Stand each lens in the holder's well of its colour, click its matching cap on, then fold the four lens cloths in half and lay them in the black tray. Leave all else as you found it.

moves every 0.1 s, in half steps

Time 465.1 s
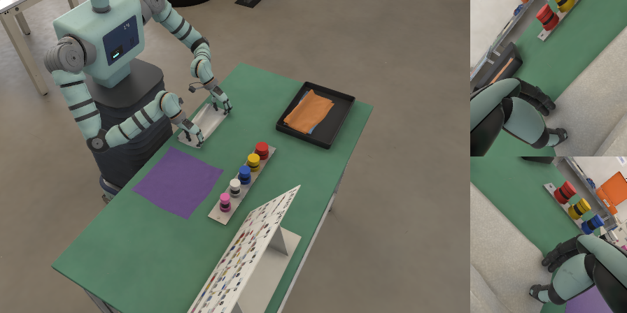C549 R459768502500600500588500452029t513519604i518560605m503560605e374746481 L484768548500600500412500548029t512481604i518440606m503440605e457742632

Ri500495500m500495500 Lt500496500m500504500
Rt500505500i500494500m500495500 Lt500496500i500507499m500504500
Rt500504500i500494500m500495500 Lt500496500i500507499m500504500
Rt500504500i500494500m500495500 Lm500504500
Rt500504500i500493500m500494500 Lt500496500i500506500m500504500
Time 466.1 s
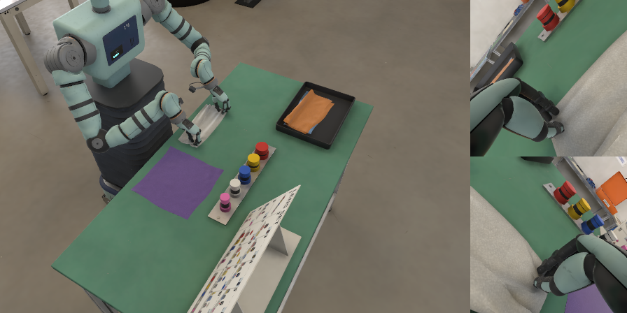C549 R459768502500600500588500452002t513530605i518545606m503546605e374746481 L484768547500600500412500548009t512472605i518451607m503451606e457742632

Rt500506500i500492498m500494500 Lt500494500m500506500
Rm500495500 Lt500494500m500506500
Rt500508499m500494499 Lt500494500m500501500
Rt500506499i499497499m500497499 Lt500493500
Rt500510497i499496498m500496498 Lt500492499
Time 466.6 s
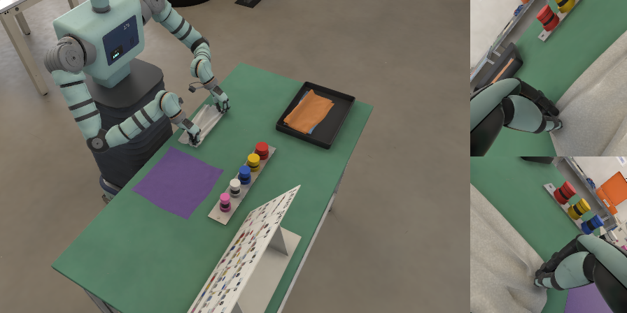C549 R459768502500600500588500452000t513532606i518538604m503542606e374746481 L484768548500600500412500548002t513467606i518452605m503452606e457742632

Rt501515495i499494497m501494497 Li500501500m501504499
Lt500490497i499506499m501507498
Lt500487495i499509497m501509497
Lt500486495
Lm500509497
hold
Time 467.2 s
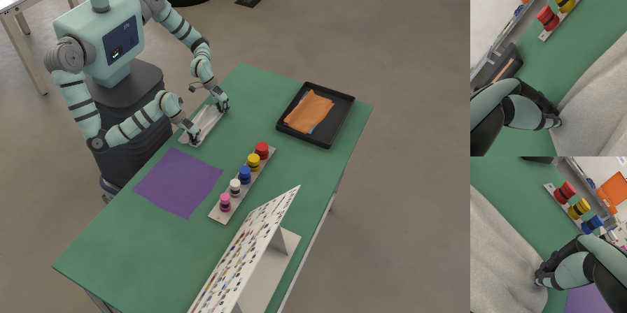C549 R458768502500600500588500452000t513533606i519537604m503543606e374746481 L484768548500600500412500548000t513464605i518454605m503453606e457742631

hold
Li500507498
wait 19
R499500502 L499502502
R499498502 L499500502
R500492500 L497494501
R499488502 L496488503
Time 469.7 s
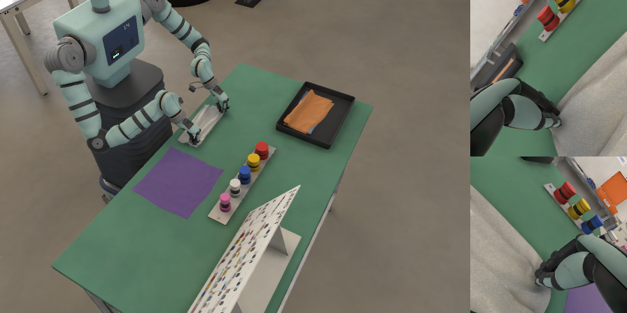C549 R459768502500600500588500452000t512533605i519538604m503542606e374746481 L484767547500600500412500548000t513464605i518454606m503455606e457742631

R497484501 L497484501
R497480501 L497482501e510492498
R499480502 L499482502e510492498
R499484502 L499484502
R498488499 L498488499
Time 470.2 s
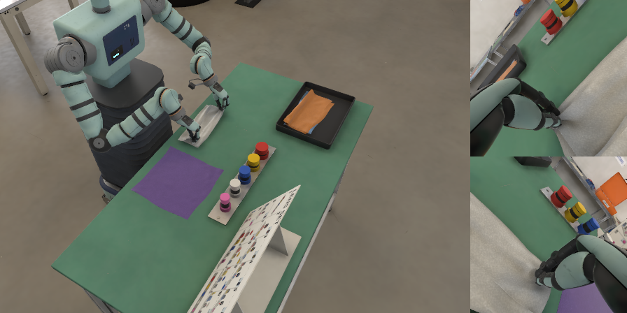C549 R459764502500600500588500452000t512534605i519538604m503542607e375746482 L484764548500600500412500548000t513464605i518453606m503458605e458741631

R498490499 L498490499
hold
hold
hold
R499496502 L497496501
R499492502 L497492501
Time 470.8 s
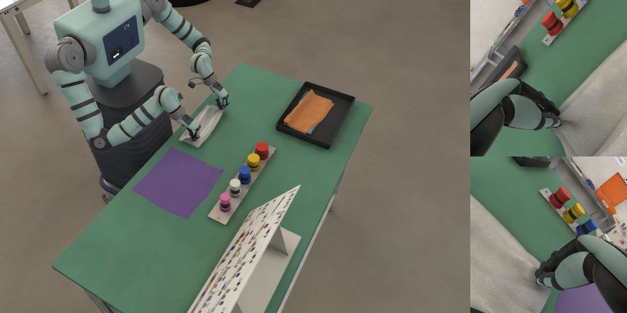C549 R459762502500600500588500452000t512534605i519538604m503542607e375745482 L484762547500600500412500548000t513464605i518453606m503458605e459741630

R497488501 L497486501501502498500
R497484501 L497482501
R499478502499502497500 L500480500499500497500
R500476500 L500476500
R500474500499500497500 L498474499498500499500
